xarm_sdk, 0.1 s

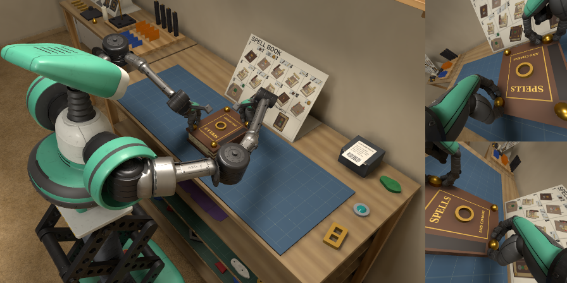R 630 -72 90, 1 -1 -100, 35 94 0, 25, tips 16 26 124, 24 66 125, 6 67 125, -10 42 60, -22 41 54. L 454 48 92, -1 1 -100, -82 -57 1, 23, tips 14 -28 124, 24 -66 125, 6 -66 125, -10 -43 56, -22 -42 51. Base. Camera -193 -859 1081, 46 56 -70, 77 -63 0
right.set_servo_cartesian([630.5, -71.7, 90.1, -179.8, 0.9, 159.8])
right.set_gripper_position(224)
right.move_thumb(16.3, 25.9, 124.4)
right.move_index(24.2, 65.7, 125.1)
right.move_middle(6.1, 66.7, 125.2)
right.move_ring(-9.9, 41.6, 59.9)
right.move_little(-22.1, 40.7, 54.0)
left.set_servo_cartesian([454.3, 48.5, 91.8, 179.7, 0.6, -55.2])
left.set_gripper_position(203)
left.move_thumb(14.3, -27.8, 124.1)
left.move_index(24.4, -65.7, 125.0)
left.move_middle(6.3, -65.6, 124.6)
left.move_ring(-10.5, -43.1, 55.6)
left.move_little(-22.1, -41.8, 50.9)
base.move(0.0, 0.0, 0.0)

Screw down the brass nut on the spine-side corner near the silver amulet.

right.set_servo_cartesian([631.3, -70.9, 90.8, -179.9, 1.0, 177.8])
right.set_gripper_position(195)
right.move_thumb(15.2, 30.0, 123.9)
right.move_index(23.8, 64.7, 124.8)
right.move_middle(6.1, 65.6, 124.7)
right.move_ring(-9.9, 40.4, 65.1)
right.move_little(-21.0, 39.1, 59.3)
left.set_servo_cartesian([454.1, 48.8, 91.6, 179.9, 1.1, -37.3])
left.set_gripper_position(199)
left.move_thumb(15.3, -30.2, 123.6)
left.move_index(23.4, -66.2, 125.0)
left.move_middle(6.3, -65.7, 124.6)
left.move_ring(-10.4, -40.0, 65.8)
left.move_little(-21.1, -39.2, 59.5)
base.move(0.0, -0.1, 0.0)
